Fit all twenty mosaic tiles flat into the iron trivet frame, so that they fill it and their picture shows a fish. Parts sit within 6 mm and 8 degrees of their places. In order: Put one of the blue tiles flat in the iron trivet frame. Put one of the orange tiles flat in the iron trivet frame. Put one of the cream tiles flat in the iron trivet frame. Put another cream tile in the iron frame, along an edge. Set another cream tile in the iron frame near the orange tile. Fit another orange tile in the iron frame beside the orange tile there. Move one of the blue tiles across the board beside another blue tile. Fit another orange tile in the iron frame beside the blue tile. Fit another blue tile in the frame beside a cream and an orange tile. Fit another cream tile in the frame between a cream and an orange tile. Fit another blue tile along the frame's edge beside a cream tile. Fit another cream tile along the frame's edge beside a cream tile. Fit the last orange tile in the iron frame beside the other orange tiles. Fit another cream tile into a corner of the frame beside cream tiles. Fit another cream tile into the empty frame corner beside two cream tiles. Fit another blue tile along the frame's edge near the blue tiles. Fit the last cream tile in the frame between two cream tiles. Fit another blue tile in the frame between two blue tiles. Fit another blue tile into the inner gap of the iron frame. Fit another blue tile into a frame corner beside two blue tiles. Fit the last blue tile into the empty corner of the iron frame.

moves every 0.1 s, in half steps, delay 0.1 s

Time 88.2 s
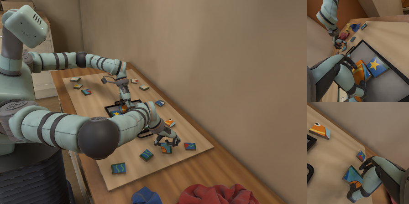C533 R529650397500600500600500503029t513510591i513568592m505536562e476580331 L480645453500600500443500582026t513487591i513436592m506462553e411612517

hold
L496496503
hold
L496496503
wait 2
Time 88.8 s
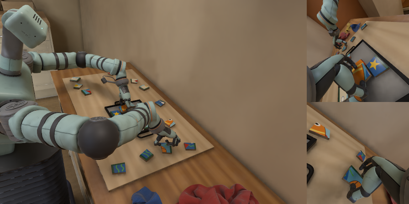C533 R529650397500600500600500503029t513510591i513568592m505536562e476580331 L480645453500600500443500582026t513487591i513436592m506462553e411612518

L497502501498498504500
L497508501495496504500
L497508501
R497498501 L496504503
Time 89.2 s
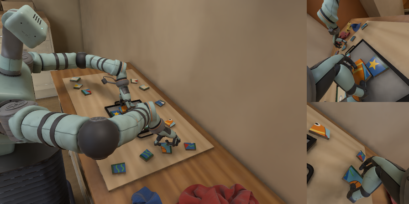C533 R529650397500600500600500503029t513510591i513568592m505536562e476580331 L480647453498600498442501581026t513487591i513436592m506462553e411613518

R497502501 L497504501
R497506501 L497506501
R497506501 L497506501
R497502501 L497504501
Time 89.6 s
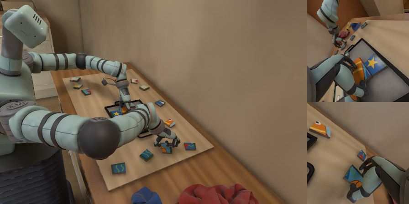C533 R529651397500600500600500503029t513510591i513568592m505536562e477580331 L479649453498600498442501581026t513487591i513436592m506462553e411614518

R497500501
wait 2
Rt500503500i500497500
Rt501506500i501495500
Ri501495500
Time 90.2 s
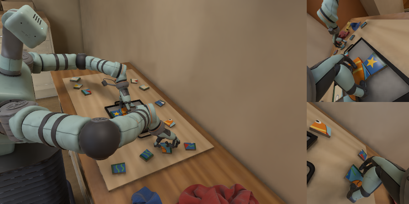C533 R529652397500600500600500503028t513511591i513567592m505536562e477581331 L480649453498600498442501581026t513487591i513436592m506462553e411615518

Ri501495500
Rt500499499i500499499
Rt499502499i500497499m500500499
Ri500496498m500500497
